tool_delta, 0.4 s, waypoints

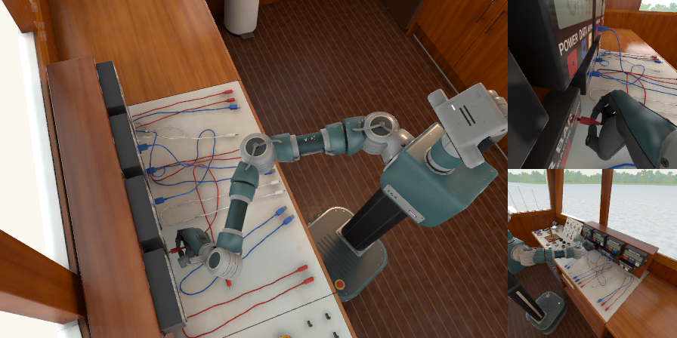R -135 1106 290, -53 84 -12, -22 0 97, 1, tips 15 34 106, 19 57 108, 6 45 63, -10 43 57, -22 41 51. Base. Camera 1985, 7 89 46, 100 -8 0

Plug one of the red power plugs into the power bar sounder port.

R512496505498503505499t508532475i507471473m500500499r500501499l500500500 B500500500
